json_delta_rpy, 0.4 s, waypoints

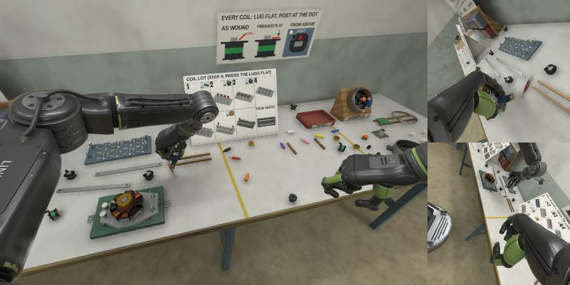R 361 -255 1011, 1 0 -100, 37 93 1, 17, tips 17 24 107, 17 69 108, 6 43 75, -10 41 67, -22 39 59. L 527 180 940, 0 1 -100, 1 -100 -1, 16, tips 14 -29 124, 24 -58 126, 7 -61 124, -10 -43 56, -22 -42 51. Base. Head 6 41. Camera 105 7 1382, 75 7 -66, 10 -100 0

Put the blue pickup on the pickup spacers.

{"right": {"position": {"x": 0.3, "y": -0.4, "z": -0.2}, "thumb": {"thumb_x": 0.0, "thumb_y": 0.1, "thumb_z": 0.0}, "index": {"index_x": 0.1, "index_y": -0.1, "index_z": -0.1}, "middle": {"middle_x": 0.0, "middle_y": -0.1, "middle_z": 0.0}, "ring": {"ring_x": -0.1, "ring_y": 0.0, "ring_z": -0.1}, "little": {"little_x": 0.5, "little_y": -0.1, "little_z": -0.5}}, "left": {"position": {"x": 0.3, "y": -0.5, "z": 0.0}, "rotation": {"roll": 0.1, "pitch": 0.0, "yaw": 0.0}, "grip": 0.01, "thumb": {"thumb_x": 2.5, "thumb_y": -13.2, "thumb_z": -3.3}, "index": {"index_x": -1.5, "index_y": 9.2, "index_z": -2.8}, "middle": {"middle_x": -0.2, "middle_y": 3.3, "middle_z": -1.2}, "ring": {"ring_x": -0.1, "ring_y": -0.3, "ring_z": -0.2}, "little": {"little_x": 0.6, "little_y": 0.8, "little_z": 0.3}}, "base": {"forward": -20.9, "left": -60.9, "turn_left": 11.9}, "head": {"pan": 0.1, "tilt": 0.0}}
